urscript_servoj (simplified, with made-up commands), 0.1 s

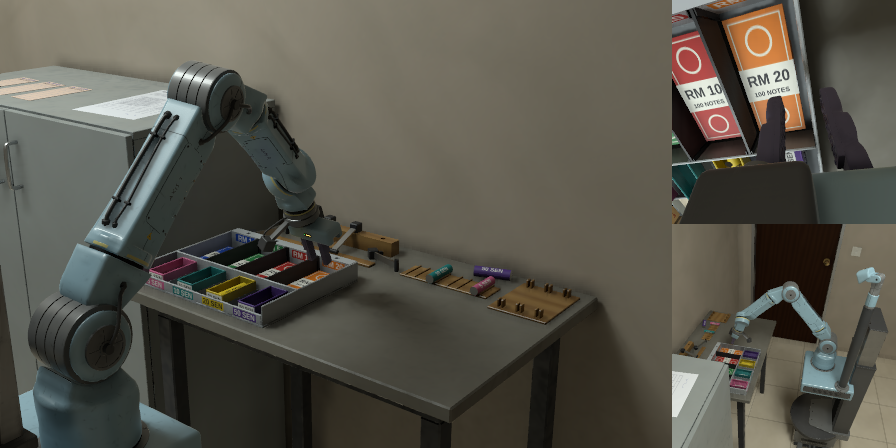R joints 1 36 13 97 -30 34 16, 652 67 89, 34 0 -94, -1 -100 0, 28. Torso joints 445. Base. Camera -616 -1030 724, 73 60 -32, 63 -78 -1
servoj([0.0229, 0.6348, 0.2194, 1.6969, -0.5158, 0.5872, 0.2826])
rq_move(156)
set_torso([0.445])
set_base([0.000, 0.000, 0.0000])

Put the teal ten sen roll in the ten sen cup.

servoj([0.0940, 0.7060, 0.2394, 1.5687, -0.5154, 0.6007, 0.1902])
